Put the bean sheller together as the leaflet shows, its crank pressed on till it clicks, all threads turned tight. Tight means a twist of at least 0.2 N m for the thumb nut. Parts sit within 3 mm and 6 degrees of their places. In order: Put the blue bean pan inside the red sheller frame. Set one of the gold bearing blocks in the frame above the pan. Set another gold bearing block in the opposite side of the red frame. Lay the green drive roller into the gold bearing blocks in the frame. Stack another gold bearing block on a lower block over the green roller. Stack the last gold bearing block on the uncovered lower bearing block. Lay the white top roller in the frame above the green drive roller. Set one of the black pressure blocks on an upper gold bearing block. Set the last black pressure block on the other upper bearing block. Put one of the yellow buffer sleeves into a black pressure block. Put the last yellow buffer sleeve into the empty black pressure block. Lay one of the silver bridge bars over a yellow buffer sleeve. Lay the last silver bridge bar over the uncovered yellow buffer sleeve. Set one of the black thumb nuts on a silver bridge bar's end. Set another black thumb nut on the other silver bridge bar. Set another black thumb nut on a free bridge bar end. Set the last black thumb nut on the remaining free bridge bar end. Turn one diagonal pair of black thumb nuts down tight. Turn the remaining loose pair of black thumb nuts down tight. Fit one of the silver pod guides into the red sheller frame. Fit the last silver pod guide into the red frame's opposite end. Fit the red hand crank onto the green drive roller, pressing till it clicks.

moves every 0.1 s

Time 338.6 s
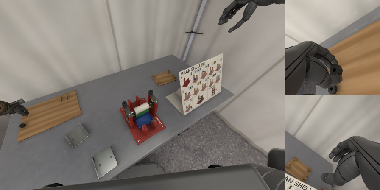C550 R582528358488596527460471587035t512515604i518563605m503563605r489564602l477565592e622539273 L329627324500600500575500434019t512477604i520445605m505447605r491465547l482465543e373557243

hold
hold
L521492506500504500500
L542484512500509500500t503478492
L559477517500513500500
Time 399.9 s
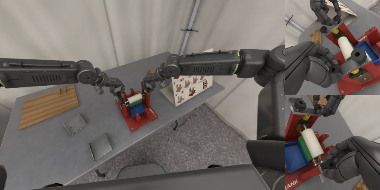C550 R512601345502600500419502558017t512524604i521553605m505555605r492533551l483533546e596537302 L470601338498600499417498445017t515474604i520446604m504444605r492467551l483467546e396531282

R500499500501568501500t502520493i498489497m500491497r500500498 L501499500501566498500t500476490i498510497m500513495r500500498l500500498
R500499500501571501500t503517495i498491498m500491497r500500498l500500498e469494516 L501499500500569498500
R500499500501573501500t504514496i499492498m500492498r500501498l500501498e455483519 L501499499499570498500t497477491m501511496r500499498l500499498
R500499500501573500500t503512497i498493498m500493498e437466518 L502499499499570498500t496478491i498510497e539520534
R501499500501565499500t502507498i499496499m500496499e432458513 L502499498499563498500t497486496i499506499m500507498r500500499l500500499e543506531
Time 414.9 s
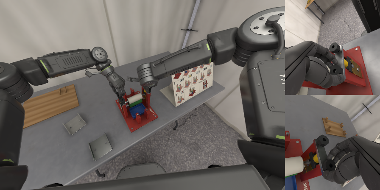C550 R512601345500600500532500595023t511521605i520556605m504558605r492534549l482533544e571523309 L470601338501600500420501560024t517480605i520443605m505443605r493467549l482467544e410545296

Rt501497500i500504500m500504500 Lt498504499i500495500m500496500r500500501l500500501
Rt501497499i500502500m500502500 Lt497504499r499500503
R500499499500499500500 L500499499500499500500t496503500l500500503
R500499499500482500500t500498500i500501500m501500500r500500503l500500503 L500499499500484500500t497501500m500499500r499499504l500500503
R500499499500459500500e532502492 L500499499501463500500r500499503e476492483
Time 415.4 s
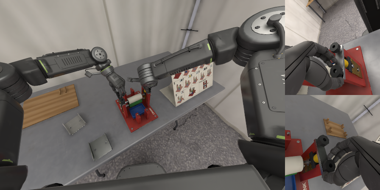C550 R512601345501600500524500597030t512518604i520559605m504560605r492534550l482533546e571523308 L470601338500600499416500554031t513483604i520439605m505439605r492467553l482467547e409545296

R500500498500439500500i500502500r500499503l501499503 L500499499501445501500t500499500r500499503
R500499497500429501500r500500502l501499502e554512484 L500499499500437500500r500500502l500500501e467478470
R501499497500429501500m500501500l500500501 L501499498500437499500l500500501
R501499498500432501500r500500502l500500501 L501499499500440498500r500500501l500500501
R501499500501439501500l500500501e523510492 L501498499501446498500l501500501e498457483
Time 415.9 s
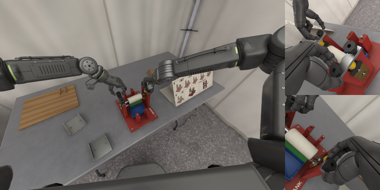C550 R512602345502600498438503578031t512517604i520561605m505561605r492533554l482532548e589525303 L470602338499600500403499475031t513483604i520439605m505439605r492466555l482467549e398536286

R500498501502448502500e519521497 L501498499501454499500l501500501
R500498502501456502500r499501501l500500501e519537501 L501498499501460499500
R500498501501461502500e515545504 L501498499500465499500l500500501e538440499
R501499500500461501500 L500499498499465499500e531457499
R501499499500457501500r500500501 L500499497499463500500e508491501
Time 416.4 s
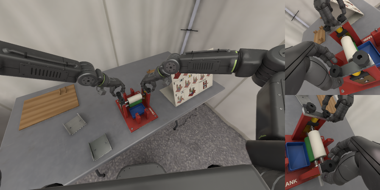C550 R511601345501600500404501529032t512517604i520561605m505561605r491534555l482532550e595537303 L470601338500600499430499429031t513483604i520439605m505439605r492466555l482467550e406515283

R500499498500452501500 L500499498500458500500e486522503
R499499498500446501500t500504500i500496500m500496500 L499498500501452500500t500496500i500503500m500504500e480542509
R498500498500438501500t500505500m500495500 L498498503502444499500i500504500m500505500e492539516
R499499499500440502500 L498497502502445499500
R500499498500455502500t500504500i500496500m500495500 L499498501502459499500t500497501i500504501m500499500
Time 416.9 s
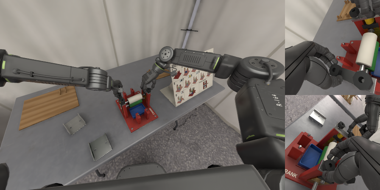C550 R512601345500600500410500455024t512521604i520557605m505557605r492534556l482532550e588548308 L470601338500600499490499401024t513479604i520443605m505443605r492466555l482467550e404525286

R500499498500483501500t500501500i499500500m500499500 L500498499502485500500t500497501i500504501m500498500
R500499498501519500500t501510497i499497499m500496498r500500499l500501500e511494495 L501499498501517500500t501493499i499502500m500504499
R500500499501548499500t502521493i499492497m500492496r500500497l501501498 L501500498500543500500t502482494i498506497m500511496r500500498l500500498e478508484
R500500499500565499500t503529488i499488496m500488494 L500500498499558500500t503473489i498511495m499515494l501500498e474510481
R500499499500570500500t503527490 L500500498500562500500t502477491m499512496r500500497
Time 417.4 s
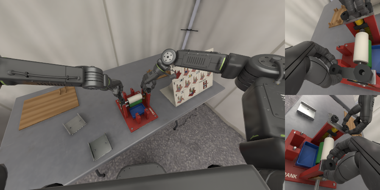C550 R512601345502600501402502482019t511523604i520555604m505554604r492534553l482533548e591546306 L470601338499600499465498406019t513476604i519444605m505444604r492466554l482467549e400527284

R499498499500567501500t505527489i498487496m499488495r500500498l500500498 L500499499501560499500i499513496m500512496l501500498e486511491
R499498498500562502500t506526490r500500498 L501498500502556499500t502477491i498514496m501513495r500500498
R499499497500560502500r500500498l500500498e498475495 L501498501501555498500r500500498l500500498
R499499498500561502500m500489496r500500498l500500498 L501499500501556498500t500477490r500500498l500500498
R499499499501565501500 L501499499500559498500t498477491i498512496r500500498
